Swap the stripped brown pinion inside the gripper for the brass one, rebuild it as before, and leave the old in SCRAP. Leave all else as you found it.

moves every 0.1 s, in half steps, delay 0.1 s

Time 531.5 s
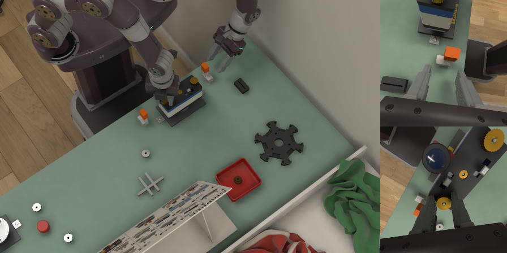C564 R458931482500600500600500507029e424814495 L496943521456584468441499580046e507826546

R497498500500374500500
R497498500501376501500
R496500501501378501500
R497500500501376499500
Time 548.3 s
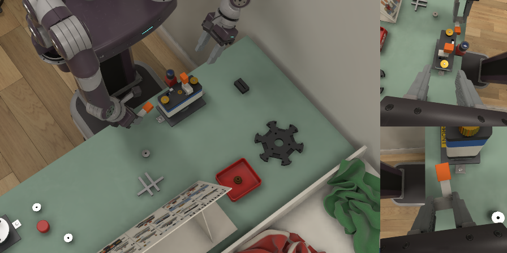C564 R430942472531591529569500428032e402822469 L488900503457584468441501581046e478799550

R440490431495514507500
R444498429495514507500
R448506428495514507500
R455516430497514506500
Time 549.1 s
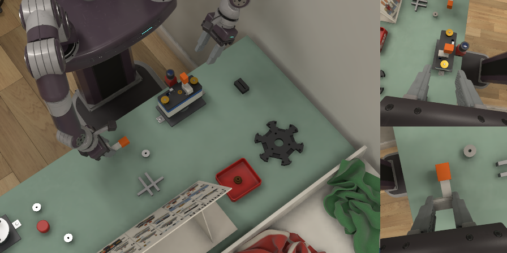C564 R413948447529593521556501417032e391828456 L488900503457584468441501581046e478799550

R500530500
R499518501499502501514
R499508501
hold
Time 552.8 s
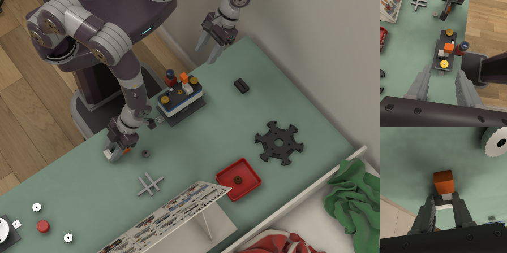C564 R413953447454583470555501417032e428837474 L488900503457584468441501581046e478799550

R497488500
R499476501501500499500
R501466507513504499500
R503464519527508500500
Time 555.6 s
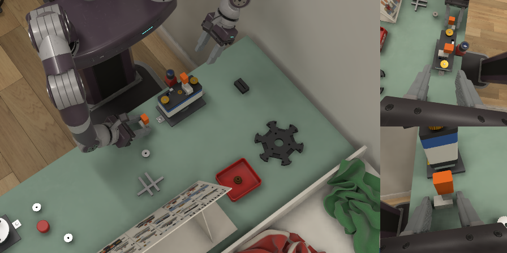C564 R439952472565559548559500420046e399848449 L488900503457584468441501581046e478799550

R478478485499500501500
R473472482498500504500
R477472483491500514500
R485476489482500525500
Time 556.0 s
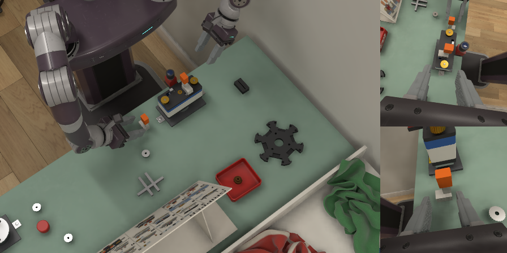C564 R434947469562563546559500419046e395841450 L488900503457584468441501581046e478799550

R492478497474498531500
R496478501474498531500
R500484503482500525500
R503490503488500516500
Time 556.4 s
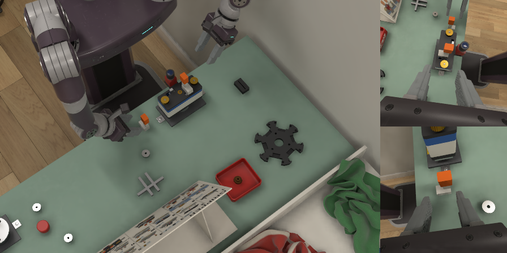C564 R433943468547581534559499419046e400827459 L488900503457584468441501581046e478799550

R501496501494500508500
R500498503
hold
hold
R503504503500498500500
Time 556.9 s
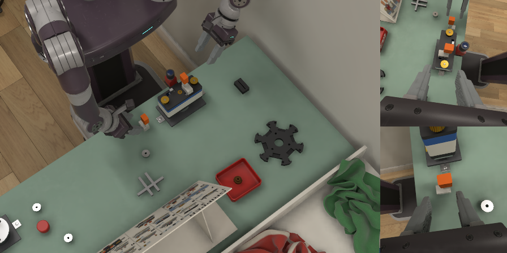C564 R433943468544584532559500419046e402826461 L488900503457584468441501581046e478799550

R508514506500496500500
R512524510500494500500
R515530513500494500500
R516530515
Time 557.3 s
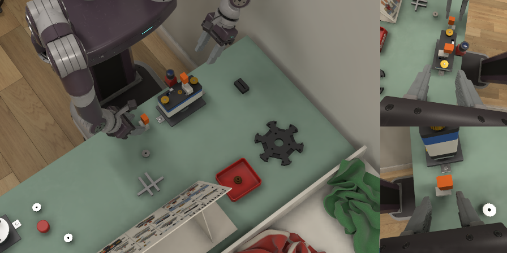C564 R435947469543584534562500421046e405830460 L488900503457584468441501581046e478799550

R514528512
R510518508
R505510506
R503504503
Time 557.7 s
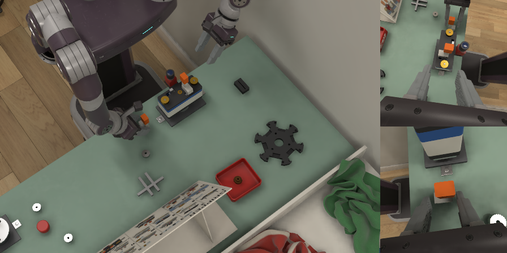C564 R438952471542584534563500422046e408834460 L488900503457584468441501581046e478799550

hold
hold
R499498501500500500460
R499498501500500500460
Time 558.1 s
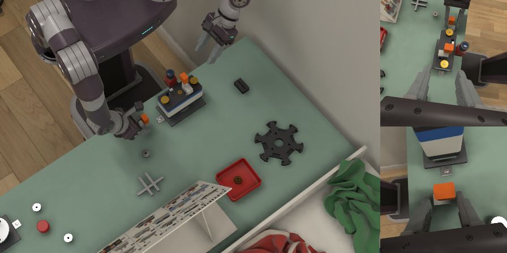C564 R438952472542584534563500422046e409835460 L488900503457584468441501581046e478799550

R499498501500500500463
hold
R499496501
R499486501
R499474501
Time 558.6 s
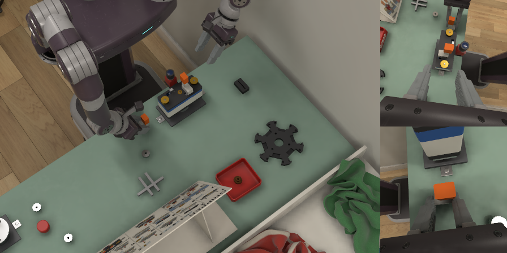C564 R438952472542584534563500422032e408834461 L488900503457584468441501581046e478799550

R499452501
R500432503
R505414506
R515404513503500500500
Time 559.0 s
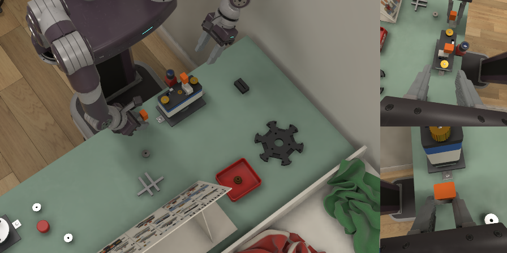C564 R438941472543584533562500422032e405822466 L488900503457584468441501581046e478799550

R533408527503502500500
R552422539
R571440551501502499500
R579458557501502499500
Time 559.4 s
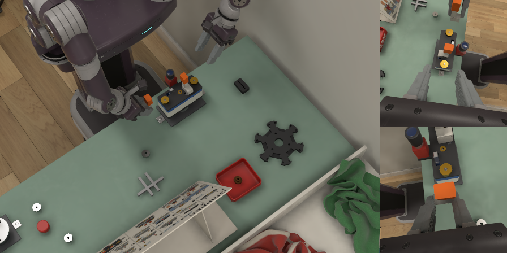C564 R447924477543584533561500421032e407809480 L488900503457584468441501581046e478799550

R574480554
R563498545501502499500
R541510530
R520516517
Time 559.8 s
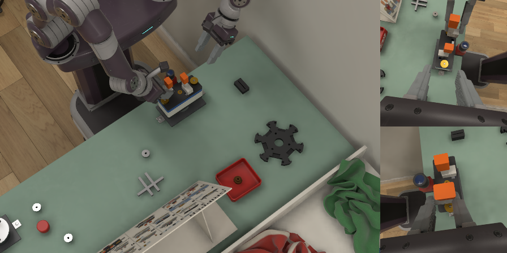C564 R461921487543584533560501420032e414809486 L488900503457584468441501581046e478799550

R505512506
hold
hold
R499498501
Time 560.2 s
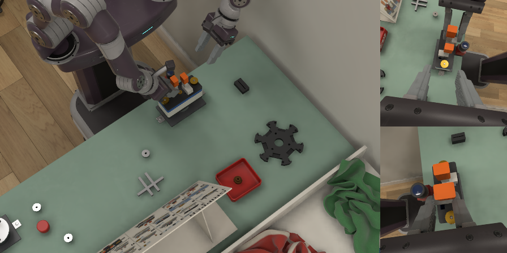C564 R463923488543584533560500420032e415811486 L488900503457584468441501581046e478799550

hold
R497504500
R496508498499502499500
R497508497
R499506499
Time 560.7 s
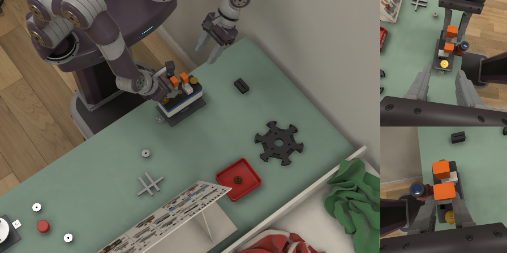C564 R463924488544584532559500419032e415812486 L488900503457584468441501581046e478799550

R497508500
R499508501
R497508500
R493508498
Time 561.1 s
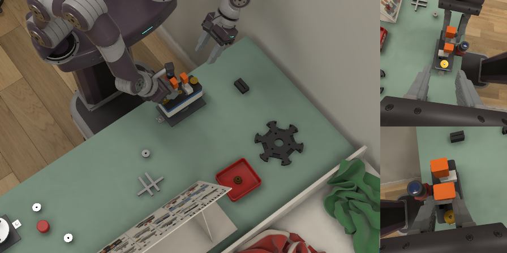C564 R463925488545583533559500419032e416812485 L488900503457584468441501581046e478799550

R492512497
R494516497
R494520497497500503500
R499514499
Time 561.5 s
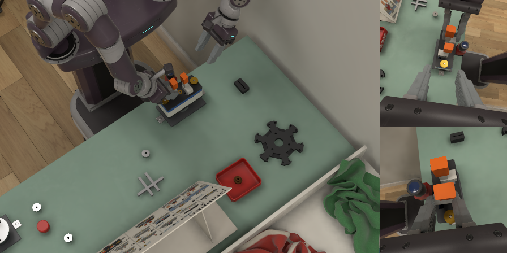C564 R462927487544584532559500419032e416814484 L488900503457584468441501581046e478799550

R499508501
R500506500
R500508500
R500512500
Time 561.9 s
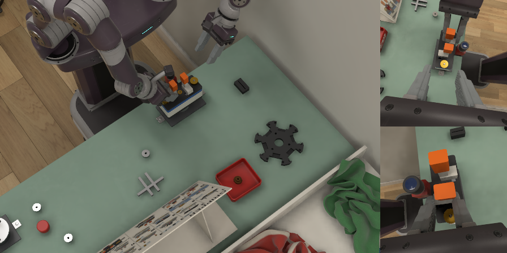C564 R462928487545583532559500419032e417815483 L488900503457584468441501581046e478799550

R500514500
R501516499
R500514500
R500500500500500500500
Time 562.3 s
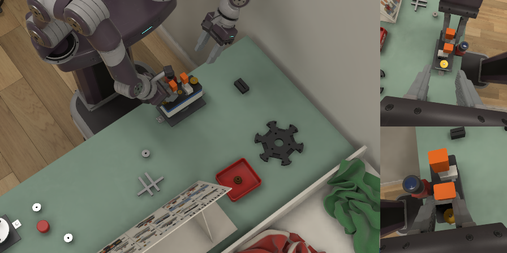C564 R462929487545583533559500419032e417815483 L488900504457584468441501581046e478799550

R500500500499500501500
hold
hold
hold
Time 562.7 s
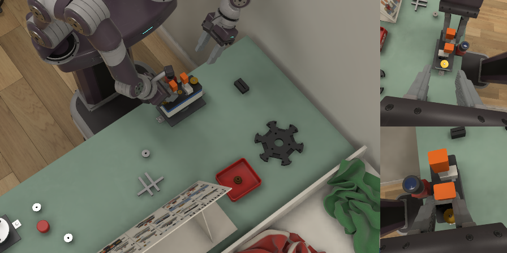C564 R462929487544584533559500420032e417815483 L488900503457584468441501581046e478799550

hold
hold
R500498500
R500496500
hold
R500494500
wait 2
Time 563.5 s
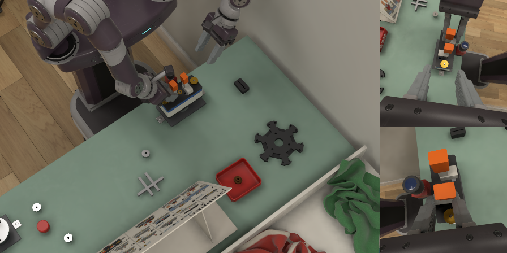C564 R462928487544584532559500420032e417815484 L488900503457584468441501581046e478799550

R499498501
hold
hold
R499498499500500500500
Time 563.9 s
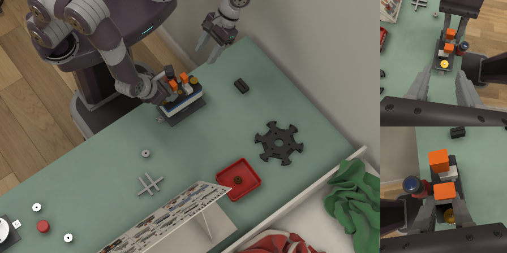C564 R462928487544584532559500419032e417815484 L488900503457584468441501581046e478799550

hold
hold
R499498499499500499514
hold
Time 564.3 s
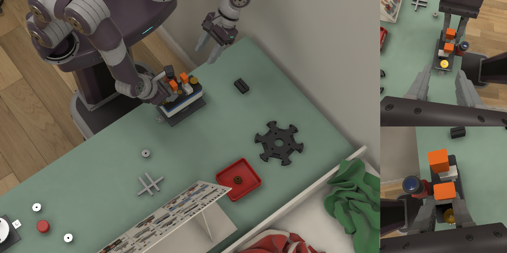C564 R462929487544584532559500420033e417815484 L488900503457584468441501581046e478799550

hold
hold
R497494500
R492486497
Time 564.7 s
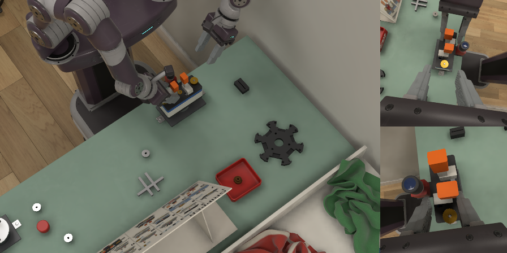C564 R462928487544584532559499420046e416814484 L488900503457584468441501581046e478799550

R483472491
R475456485
R467440479
R463426474
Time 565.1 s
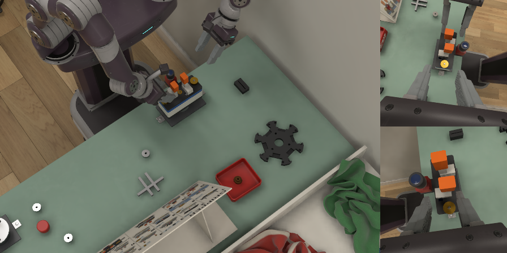C564 R458920484545584532559499419046e410808485 L488900503457584468441501581046e478799550

R460422474
R463426477
R468436480
R479454486
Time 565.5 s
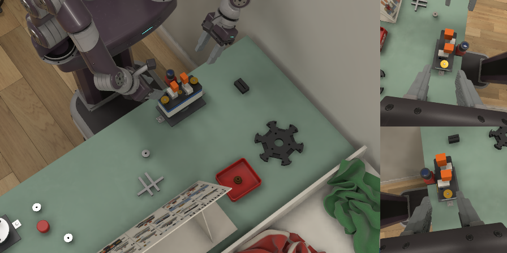C564 R450904479545584532559499419046e398799490 L488900503457584468441501581046e478799550

R488472492
R494486497
hold
hold
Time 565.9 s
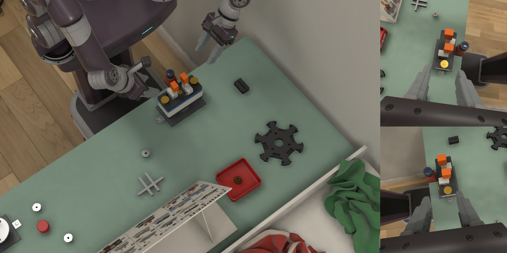C564 R449901477545584532559499419046e396797492 L488900503457584468441501581046e478799550

hold
hold
hold
hold
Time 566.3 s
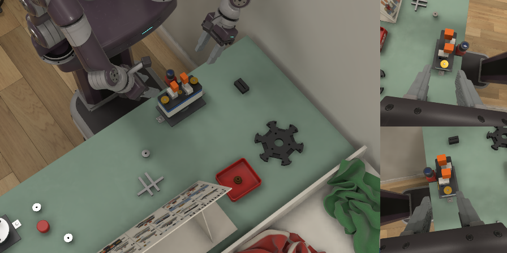C564 R449901477544584532559499420046e396797492 L488900503457584468441501581046e478799550

hold
hold
hold
hold
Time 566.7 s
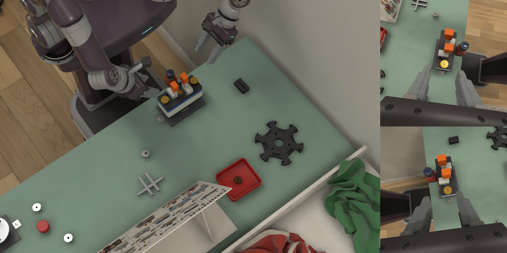C564 R449901477544584532559499420046e396797492 L488900503457584468441501581046e478799550

done
